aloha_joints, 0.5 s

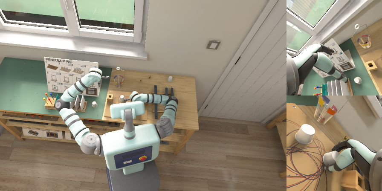R joints 62 48 -53 124 80 -132 140, 497 -143 37, 1 1 -100, 94 -34 0, 50, tips 13 8 105, 20 71 106, 6 70 105. L joints 99 51 -41 103 118 -137 115, 549 115 313, 0 0 -100, -100 0 0, 81, tips 13 10 103, 18 -89 104, 3 -90 105. Torso joints 165. Base. Camera -348 122 1486, 50 -20 -84, -27 -96 7
[1.726, 0.891, -0.708, 1.799, 2.061, -2.400, 2.002, 1.00, 0.013, 0.010, 0.103, 0.018, -0.089, 0.104, 0.003, -0.090, 0.105, 1.088, 0.838, -0.920, 2.160, 1.396, -2.310, 2.444, 0.62, 0.013, 0.008, 0.105, 0.020, 0.071, 0.106, 0.006, 0.070, 0.105, 0.165, 0.000, 0.000, 0.000]

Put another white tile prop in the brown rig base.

[1.816, 1.078, -0.744, 2.084, 2.173, -2.364, 2.173, 1.00, 0.013, 0.010, 0.103, 0.018, -0.089, 0.104, 0.003, -0.090, 0.105, 1.202, 0.971, -0.856, 2.205, 1.687, -2.383, 2.586, 0.64, 0.013, 0.007, 0.105, 0.020, 0.071, 0.106, 0.006, 0.071, 0.105, 0.165, 0.000, 0.000, 0.000]
